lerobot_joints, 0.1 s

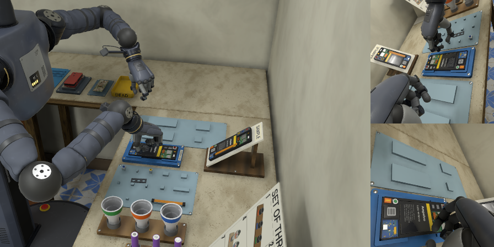R joints 61 38 -75 114 52 -63 19, 482 -38 852, 5 -5 -100, 58 82 -1, 5, tips 18 32 106, 18 62 108, 6 43 74, -10 41 66, -22 39 59. L joints 60 72 -65 135 73 -58 15, 404 187 922, 0 0 -100, -67 74 0, 23, tips 16 -20 107, 17 -73 108, 6 -43 74, -10 -40 66, -22 -39 59. Torso joints 651. Base. Camera 714 -1049 1644, -9 83 -55, 99 13 3
{"right_j1.pos": 60.7, "right_j2.pos": 37.6, "right_j3.pos": -74.5, "right_j4.pos": 114.1, "right_j5.pos": 52.5, "right_j6.pos": -62.6, "right_j7.pos": 19.1, "right_grip.pos": 6, "right_thumb_x.pos": 17.6, "right_thumb_y.pos": 32.2, "right_thumb_z.pos": 106.2, "right_index_x.pos": 17.8, "right_index_y.pos": 62.1, "right_index_z.pos": 107.6, "right_middle_x.pos": 6.1, "right_middle_y.pos": 43.1, "right_middle_z.pos": 74.1, "right_ring_x.pos": -10.0, "right_ring_y.pos": 40.7, "right_ring_z.pos": 65.6, "right_little_x.pos": -21.5, "right_little_y.pos": 39.3, "right_little_z.pos": 59.1, "left_j1.pos": 60.3, "left_j2.pos": 72.4, "left_j3.pos": -64.9, "left_j4.pos": 135.1, "left_j5.pos": 72.6, "left_j6.pos": -57.6, "left_j7.pos": 14.7, "left_grip.pos": 24, "left_thumb_x.pos": 16.0, "left_thumb_y.pos": -20.5, "left_thumb_z.pos": 106.8, "left_index_x.pos": 17.0, "left_index_y.pos": -73.2, "left_index_z.pos": 107.8, "left_middle_x.pos": 6.0, "left_middle_y.pos": -43.4, "left_middle_z.pos": 73.9, "left_ring_x.pos": -10.2, "left_ring_y.pos": -40.2, "left_ring_z.pos": 65.8, "left_little_x.pos": -21.7, "left_little_y.pos": -39.1, "left_little_z.pos": 59.5, "t1.pos": 650.6, "forward.pos": 0.0, "left.pos": 0.0, "turn_left.pos": 0.0}

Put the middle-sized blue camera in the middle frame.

{"right_j1.pos": 61.8, "right_j2.pos": 43.5, "right_j3.pos": -75.2, "right_j4.pos": 113.9, "right_j5.pos": 70.7, "right_j6.pos": -56.5, "right_j7.pos": -5.4, "right_grip.pos": 5, "right_thumb_x.pos": 17.7, "right_thumb_y.pos": 31.9, "right_thumb_z.pos": 106.4, "right_index_x.pos": 17.8, "right_index_y.pos": 61.8, "right_index_z.pos": 107.4, "right_middle_x.pos": 6.0, "right_middle_y.pos": 43.3, "right_middle_z.pos": 74.5, "right_ring_x.pos": -10.0, "right_ring_y.pos": 40.7, "right_ring_z.pos": 65.7, "right_little_x.pos": -21.2, "right_little_y.pos": 39.3, "right_little_z.pos": 58.8, "left_j1.pos": 60.3, "left_j2.pos": 72.4, "left_j3.pos": -64.9, "left_j4.pos": 135.1, "left_j5.pos": 72.6, "left_j6.pos": -57.7, "left_j7.pos": 14.7, "left_grip.pos": 24, "left_thumb_x.pos": 16.0, "left_thumb_y.pos": -20.6, "left_thumb_z.pos": 106.8, "left_index_x.pos": 17.0, "left_index_y.pos": -72.9, "left_index_z.pos": 107.1, "left_middle_x.pos": 6.0, "left_middle_y.pos": -43.4, "left_middle_z.pos": 74.0, "left_ring_x.pos": -10.3, "left_ring_y.pos": -40.1, "left_ring_z.pos": 65.8, "left_little_x.pos": -21.0, "left_little_y.pos": -39.3, "left_little_z.pos": 58.8, "t1.pos": 650.5, "forward.pos": 0.0, "left.pos": 0.0, "turn_left.pos": 0.0}
